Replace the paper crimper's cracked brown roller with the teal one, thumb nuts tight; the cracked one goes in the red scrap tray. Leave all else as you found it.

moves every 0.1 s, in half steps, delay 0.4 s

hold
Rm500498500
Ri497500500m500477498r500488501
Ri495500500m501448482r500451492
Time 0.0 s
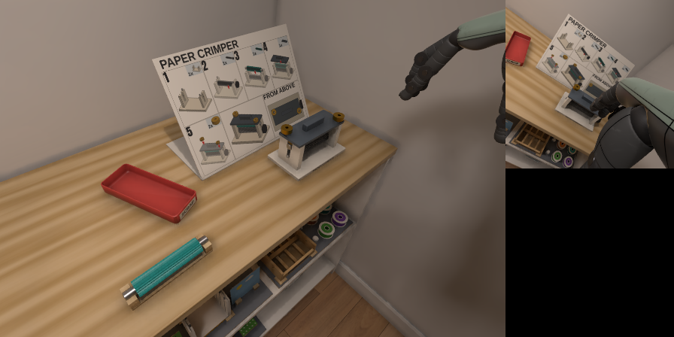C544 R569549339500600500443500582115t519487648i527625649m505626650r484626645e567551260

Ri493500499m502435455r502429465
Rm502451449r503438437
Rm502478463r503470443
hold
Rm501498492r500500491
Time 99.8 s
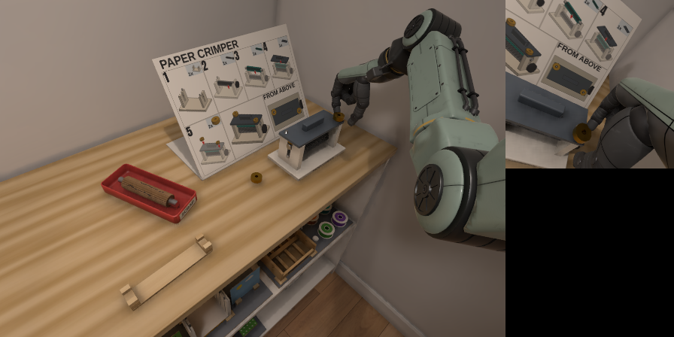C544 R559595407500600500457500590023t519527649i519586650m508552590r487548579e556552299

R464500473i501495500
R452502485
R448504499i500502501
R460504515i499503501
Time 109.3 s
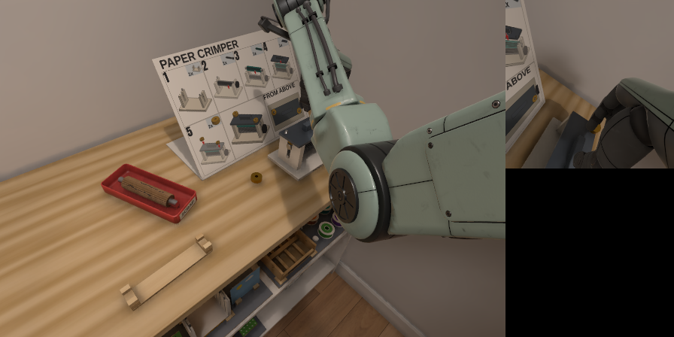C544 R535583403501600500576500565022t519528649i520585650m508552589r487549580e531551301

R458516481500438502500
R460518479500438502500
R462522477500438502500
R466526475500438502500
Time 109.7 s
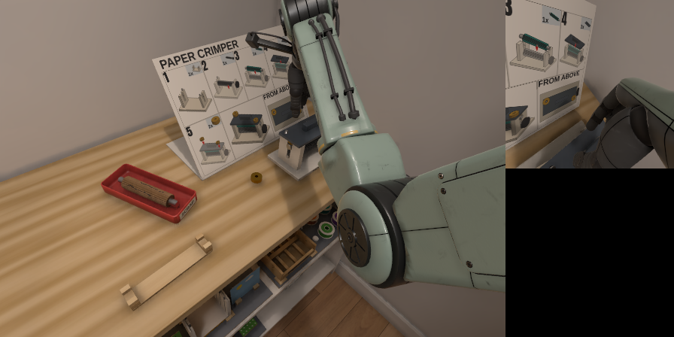C544 R525585400501600500538500593022t519528649i520585650m508552590r487549580e533556292

R468526475500440502500
R468528473498440502500
R472530473498438502500
R474532474498438504500
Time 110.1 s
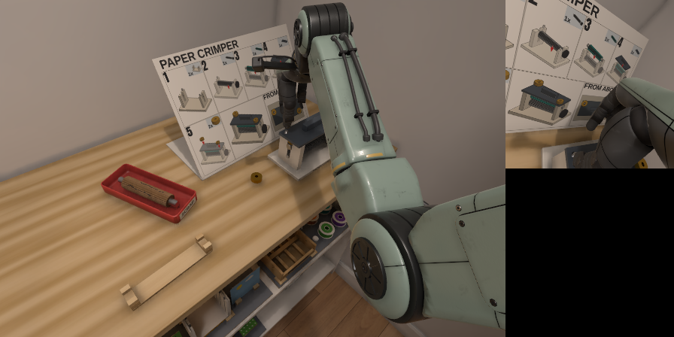C544 R516589395501600500490500600022t519528649i520585650m508552590r487549580e536560286

R476532474498438504500
R479532472498438502500
R479534472498438500500
R481536472498440500500
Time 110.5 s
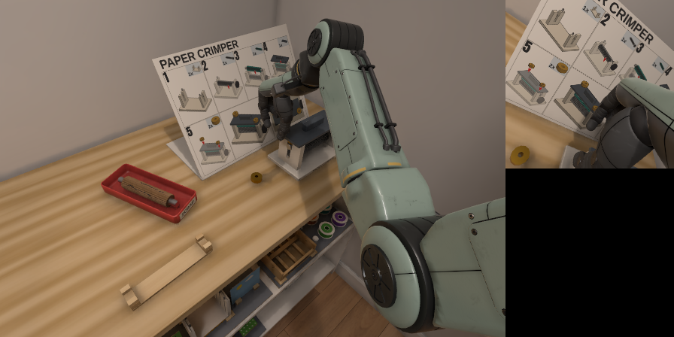C544 R509596389501600501445500584022t519528649i520585650m508552590r487549580e538561284

R481536472498440502500
R483536470498438502500
R487534472498440500500
R488528476496450500500
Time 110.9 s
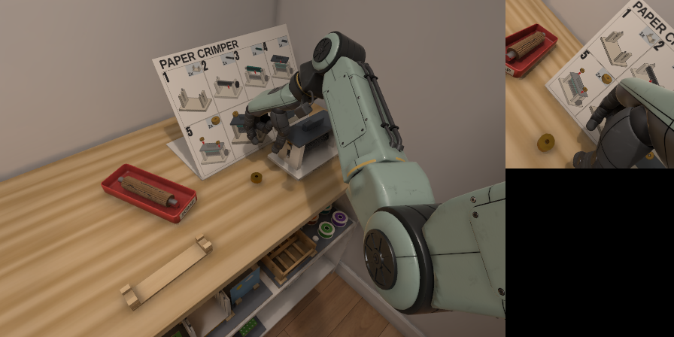C544 R504603383501600501413500549022t519528649i520585650m508552590r487549580e540560287

R490522482496462502500
R494512490498480500500
R498502496500494500500
hold
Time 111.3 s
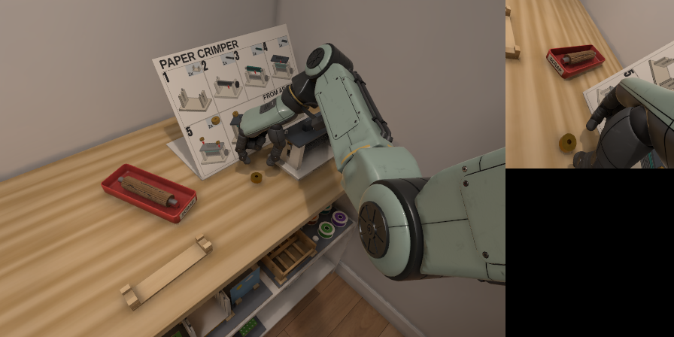C544 R501610377500600501400500506022t519528649i520585650m508552590r487549580e539556293

hold
hold
hold
R500502500
